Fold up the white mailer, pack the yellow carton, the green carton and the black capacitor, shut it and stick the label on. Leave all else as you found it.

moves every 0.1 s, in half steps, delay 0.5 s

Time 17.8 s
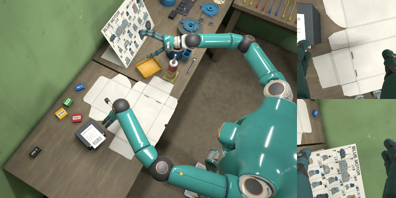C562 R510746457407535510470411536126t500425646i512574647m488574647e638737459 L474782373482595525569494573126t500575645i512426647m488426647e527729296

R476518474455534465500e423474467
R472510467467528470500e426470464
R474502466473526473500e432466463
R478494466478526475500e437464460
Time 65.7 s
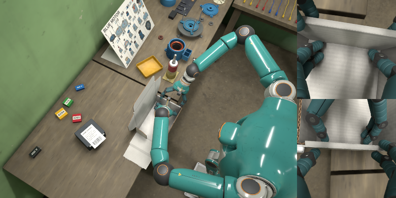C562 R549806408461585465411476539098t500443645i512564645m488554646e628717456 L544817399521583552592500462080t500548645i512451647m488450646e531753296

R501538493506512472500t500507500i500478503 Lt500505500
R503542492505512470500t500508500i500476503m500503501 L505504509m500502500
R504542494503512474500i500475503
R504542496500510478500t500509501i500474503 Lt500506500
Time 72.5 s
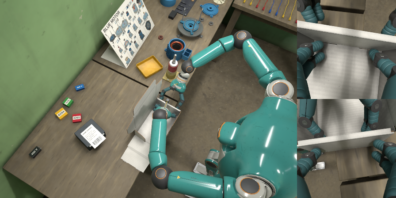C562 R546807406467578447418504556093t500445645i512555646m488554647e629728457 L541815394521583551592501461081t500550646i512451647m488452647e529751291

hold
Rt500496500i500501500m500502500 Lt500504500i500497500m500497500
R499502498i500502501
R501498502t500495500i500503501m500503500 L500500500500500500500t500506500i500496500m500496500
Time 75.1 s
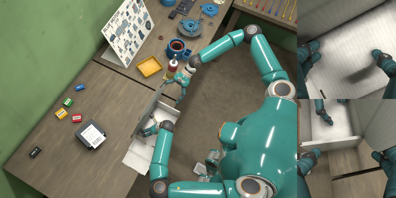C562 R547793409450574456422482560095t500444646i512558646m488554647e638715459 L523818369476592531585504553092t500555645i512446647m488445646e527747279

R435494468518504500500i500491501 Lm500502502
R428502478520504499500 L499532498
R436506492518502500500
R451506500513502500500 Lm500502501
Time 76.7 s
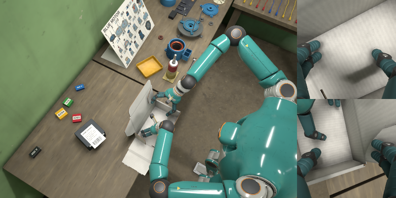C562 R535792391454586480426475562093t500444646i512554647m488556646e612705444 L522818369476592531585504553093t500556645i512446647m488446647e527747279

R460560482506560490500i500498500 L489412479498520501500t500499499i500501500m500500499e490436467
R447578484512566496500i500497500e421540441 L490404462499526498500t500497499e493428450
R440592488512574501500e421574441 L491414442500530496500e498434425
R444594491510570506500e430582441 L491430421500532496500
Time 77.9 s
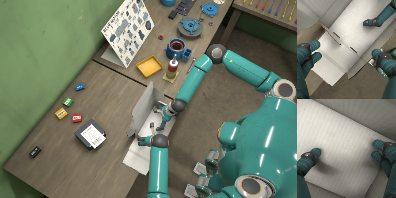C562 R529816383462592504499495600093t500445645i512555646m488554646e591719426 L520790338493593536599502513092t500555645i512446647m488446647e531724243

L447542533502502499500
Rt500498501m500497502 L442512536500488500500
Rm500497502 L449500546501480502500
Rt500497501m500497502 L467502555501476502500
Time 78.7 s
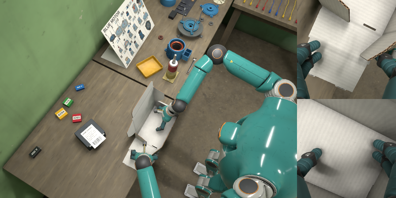C562 R529816382461592504499496600092t500446645i512555646m488556646e591720426 L510812332502591541600500496094t500557645i512446647m488446647e532736242

Rm500496502 L552504523493480490500
L541500510494484492500
Rt500496500m500496502 L513490504497490495500t500501500
L487470502t500502500
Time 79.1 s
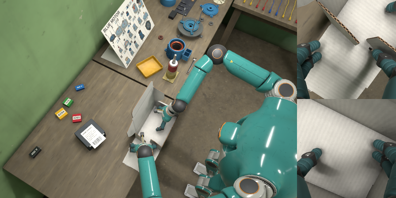C562 R529816383461592504499495600092t500446645i512555646m488555646e591719426 L512813344497592539599498514092t500555645i512446647m488446647e528738251

L473438496
L475422477504504503500t500502500
L490438436512512510500
L502468394522518518500e558452367
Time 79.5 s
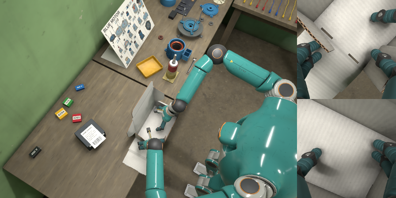C562 R529816383461592504499495600092t500445646i512555646m488555647e591719426 L521812347498594535596493526090t500553645i512446647m488446647e527738255

Rm500497501 L512496368528522524500
L514520365529522526500
L514550376527522527500
L509566394524518526500
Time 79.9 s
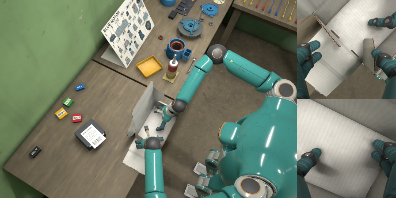C562 R529816383461592504500495600093t500445645i512555646m488554647e591719426 L517798340496592539597495522092t500555645i512446647m488446647e530730245

Rt500496500 L506556432519512520500
L499538467511506512500
L497530486505504506500
R504534503 L498530487505504506500
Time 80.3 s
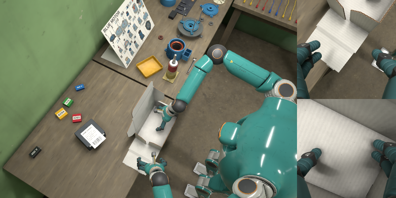C562 R529816383461592504500495600092t500445645i512555646m488554647e591719426 L521802313487580558599511507093t500555645i512446647m488446647e550720217

Rt500496501 L498530487505504506500e504520494
L499530485505506506500e513532486
L498530483505506506500e524544477
L498530483505506506500e533552472
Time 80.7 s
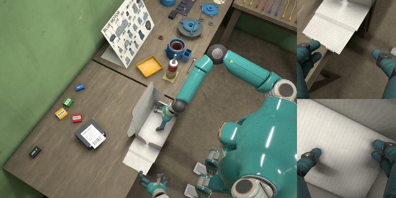C562 R529816383461592504500495600093t500445645i512555646m488554647e591719426 L522811303483573566598522502093t500555645i512446647m488446647e555720212

L498530483505504506500e534550474
L498520487505502504500e525534483
hold
hold
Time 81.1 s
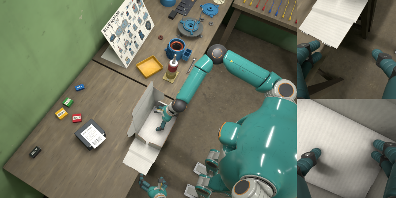C562 R529816383461592504499495600093t500445646i512555646m488554647e591719426 L522817300481569570596527500093t500555645i512446647m488446647e558726209

hold
Rt500496500 L496502502500500500500
hold
hold
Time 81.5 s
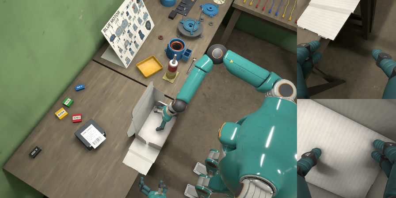C562 R529816383461592504499495600093t500445646i512555646m488554647e591719426 L522820297480566572595530499093t500555645i512446647m488446647e563734205

Rm500498501 L494504501
hold
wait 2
R504532503501502497500 L501530506
R504530503499502498500 L505554511
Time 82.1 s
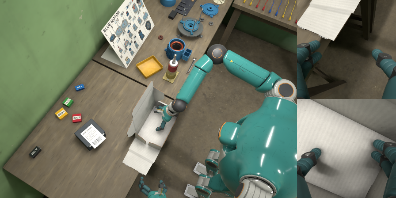C562 R529816383461592504499495600093t500445646i512555646m488554647e591719426 L522820297480566572595530499093t500555645i512446647m488446647e563734206

L509552518
R503530501t500496499 L513538525
L514516536
L514498540501500497500
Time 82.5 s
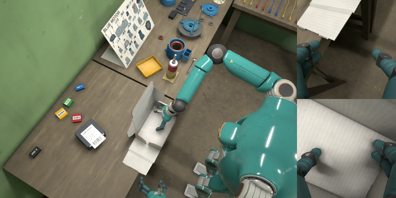C562 R529816383461592504499495600093t500444646i512555646m488554646e591719426 L522823297480566572595530499093t500555645i512446647m488446647e562736206

L508472534502500495500
Rt500497500 L505438527504504487500
L498410528504508482500
Rm500499502 L503406537500512482500e491436509
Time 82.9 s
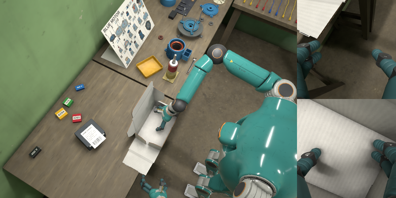C562 R529816383461592504500495600093t500444645i512555646m488554646e591720426 L525831303480566572595530499093t500555645i512446647m488446647e555739211

L497424547500518487500e482458518
Rt500497501 L482458548503526492500
L468482548506534495500
Rt500498501 L461496551511538495500
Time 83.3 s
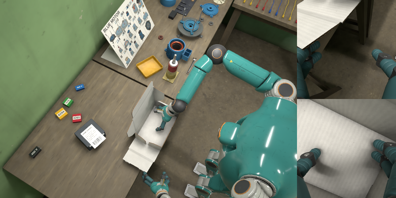C562 R529816383461592505500495600093t500444645i512555646m488554646e591720426 L527818309487565575597523498093t500555645i512446647m488446647e552730214

R504530503498500496500 L455498561515540495500
Rm500498501 L459498566516534492500
L471494566516524492500
L482496558515516495500i500499500
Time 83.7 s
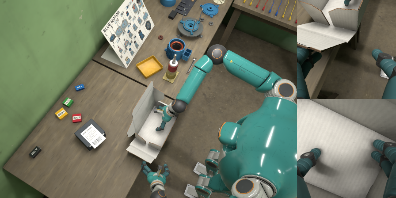C562 R529816383461592505500495600093t500444645i512555646m488554647e591719426 L524807319505564576597516480093t500556645i512446647m488446647e548729218

L490496550516510501500
L495498538513510507500
L500498531507512510500
Rt500497500 L503496523498510514500
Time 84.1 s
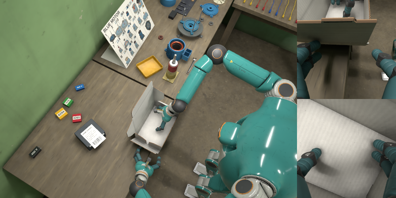C562 R529816383462592504500495600093t500445646i512555646m488555647e591719426 L517805332527554579590515459092t500556645i512446647m488446647e540744230

Rm500498501 L505494515493506522500
L509494513482504527500i500499500
L509496513468502530500
Rm500497501 L508496512458500532500
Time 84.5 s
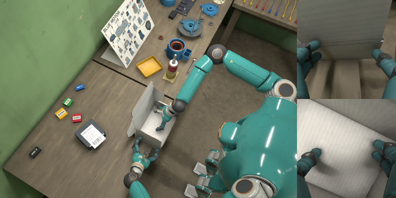C562 R529816383461592504500495600093t500445646i512555646m488555647e591719426 L516804341533548582586522453092t500556645i512446647m488446647e538751236

L508498512455496530500i500502500
L505502509454490524500i500503501
Rm500497501 L502506508452486520500
L497510504458482510500i500504501
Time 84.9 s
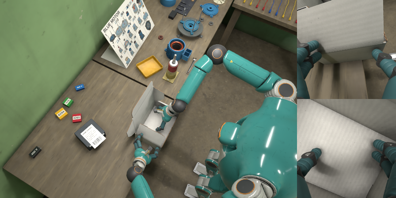C562 R529816383462592504500495600093t500445646i512555646m488555647e591719426 L517803343524563574579531448094t500556645i512444646m488446647e535742237

L493512499470482498500
R504530503t500498500m500497501 L492520497482488491500t500499500i500504501
L494526496491494491500i500504501
L496528496i500504501
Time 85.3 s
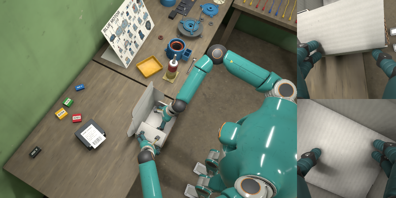C562 R529816383461592504500495600093t500445646i512555646m488554646e591719426 L518802345506586550577528443094t500556645i512443646m488446647e529727247

Li500505501
L498526496
Lt500499500m500501501
Rt500498500
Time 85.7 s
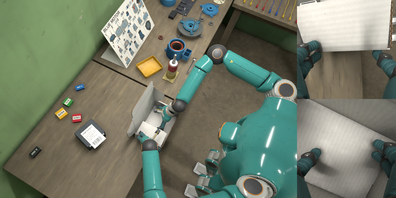C562 R529816383461592504500495600093t500444645i512555646m488554646e591720426 L517803345503592539582520446094t500556645i512444646m488445646e527725253

L498524496494498492500i500506502
R504518503t500495500i500502500m500500501
R504500503t500497501i500500501m500498502 Lt500499501m500501502
R501470502496484497500
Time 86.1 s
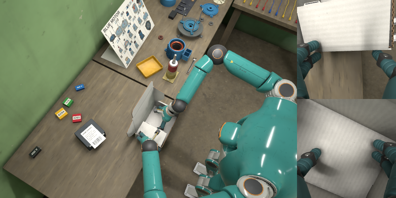C562 R529816383461592504500495600093t500445645i512555646m488555646e591720426 L517803345502592540582521446094t500556645i512444646m488445646e527725252

R493434499491458500500t500501500i500499500e528448528 Li500506501m500501502
R488414495488440504500t500506500i500497500m500498500 Lt500498500
R489416488488434504500t500518500i500489500m500490499
R487424475488434508500t500505500i500495500m500499499
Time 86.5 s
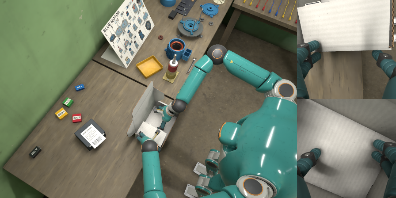C562 R530816383462593504500495600096t500442645i512556646m488555647e591719426 L517803345502591541582522446093t500556645i512445647m488446646e527725252

R484438450487430513500t500501500m500499499
R483470435486430516500t500494500i500499500m500500499 Lm500499501
R479522437487440518500t500504500i500494500m500493500
R480562452489454514500t500499500i500500499m500499500
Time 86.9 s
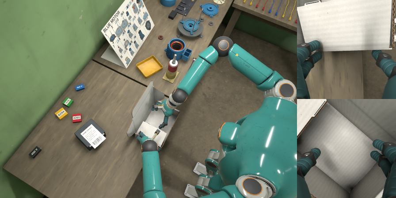C562 R528800381463592484462501593086t500448646i512552647m488551648e598710433 L517803345502591541582522446092t500555646i512446647m488447647e527725252

R487572475495476507500t500501499i500502500m500501500e484566486
R493568490e489542488 L502524495497498490500t500500499m500499501
R494566488m500504500e487536484 L502520495508500485500i500498500m500499501
R490562485504496507500m500504499e486532480 L499516494521504480500t500501500i500496499
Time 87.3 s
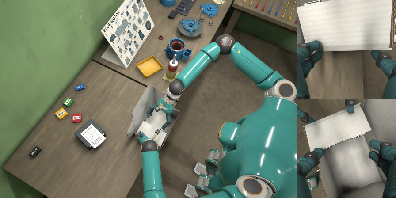C562 R525793368467585459423501564081t500449646i512547647m488547646e599718436 L517803345502591540582522446091t500555646i512446647m488447647e527725252

R487548480t500498501 L498510492533506477500
R487534475m500501500 L496498493543508478500i500497499m500501500
R488526472 L498504492547512478500m500501499
R487518471m500499500 L497508495545514482500
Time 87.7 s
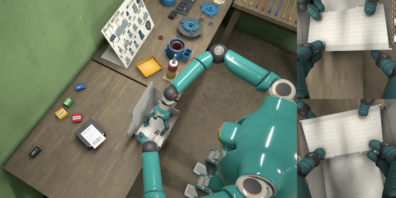C562 R523807364470583453418503556080t500451645i512549647m488548647e596730433 L517804345504590544582522447089t500554645i512450648m488445647e528726250

R486508473t500501500 L499510498534510487500
R486500473 L504506503521506494500
R486498469 L509506509510504497500
R485494467 Le496504509
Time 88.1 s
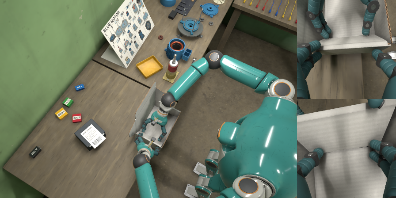C562 R521814359469583453417500555083t500449646i512549647m488550647e593735428 L517804344521572567583524449093t500555645i512446647m488446647e533737240

R485490467i500499500 L515504517
R485488467t500501500 L516504519t500498501
Rt500501500 Lm500499501
hold
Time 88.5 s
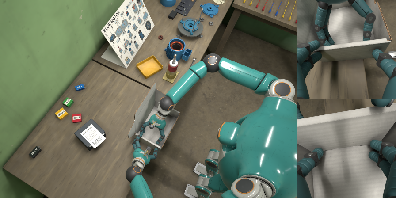C562 R519814357469584455417499555083t500449645i512550646m488549646e591735425 L515805342527558577582528450094t500556645i512446646m488446646e536746237

Ri500498500
Ri500497501 Lt500498500m500501501
hold
L511508512
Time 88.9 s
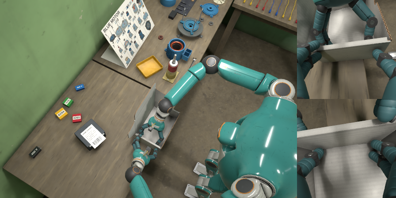C562 R517813353469584454417499555082t500450645i512550646m488549646e589735422 L516804342527558577582528450094t500556645i512445646m488445646e536745237

R496500488i500496501 L511518512m500502501
R495504487 L513530512
R495506487 L513534512m500503502
R497510486i500496500 L513532512m500505502
R495512487 L513536512t500498501i500501500m500505502
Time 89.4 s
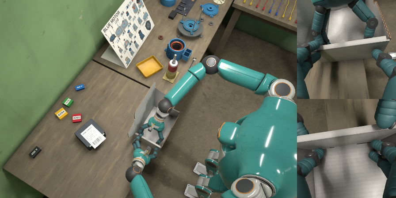C562 R517813353469583454417500555082t500450645i512550647m488549646e589735422 L516805342527558577582528450094t500556645i512445646m488444646e536746237

R495512487t500499501i500495500 L513538512m500506502
Lt500497501m500505502
Rt500498501 L511534512t500494501i500506501m500507502
Lt500490501i500510501m500511502
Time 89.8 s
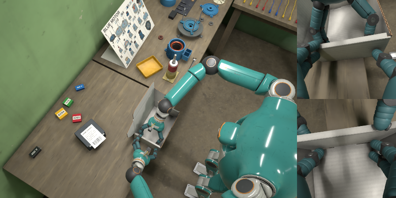C562 R517814353469583454417499556082t500451645i512550647m488549646e589736422 L516807343526557578581530450094t500555645i512445646m488443646e536748237

Lt500486500i500513501m500514502
hold
R495502489t500494500i500499501m500503501 L508526512492500488500
R496502493i500500501 L504516507494500492500t500494501i500508501m500510502
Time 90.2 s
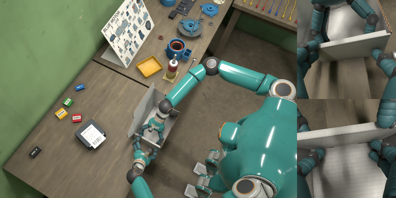C562 R517815353469583454417499555081t500451646i512549646m488549646e589737422 L516808342526556579580533450096t500555645i512443646m488441645e537750237

R501500502500500500500t500490500i500503501m500507501 L501502502497498495500t500503501i500502501m500504502
R506498512t500490499i500505500m500508500 L496484493498498496500t500508500i500499500m500501501
R514498529503506496500t500492499i500505500m500508500e510478520 L494462483
R523494545504522491500t500499499m500506499e510454520 L493446481
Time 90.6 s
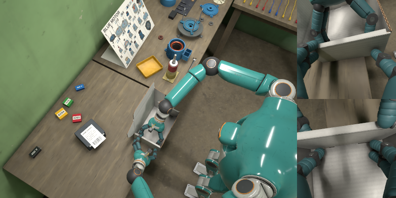C562 R517816353469583454417499555081t500451646i512549646m488549646e589737422 L516809342525556579579535450094t500553645i512443646m488441645e537750237

R526492547507536487500t500503500m500501500e506438512 L491454478494498496500t500498500i500501500m500502500
R526494547510550484500m500498499e503432501 L480476470490494494500t500493501i500505501m500505501
R524498548512558483500i500501499m500497500 L468494463489490492500t500497500i500502500m500502500
R520498553512564485500t500501500 L456498466489490492500t500494501i500504501m500504501
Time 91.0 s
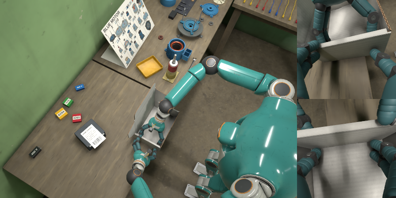C562 R518815355469583455417499556094t500442646i512551647m488554647e590735425 L515806341525555579580535451094t500555646i512444647m488444646e537747234

R521502559512570487500 L449498474487490493500t500502500i500500499m500499500e490484512
R517504565512574492500 L443496493487488493500m500499500e481484525
R514506567512572496500 L443492511487486493500t500503499
R509520545508550498500 L462490535487488491500i500499500
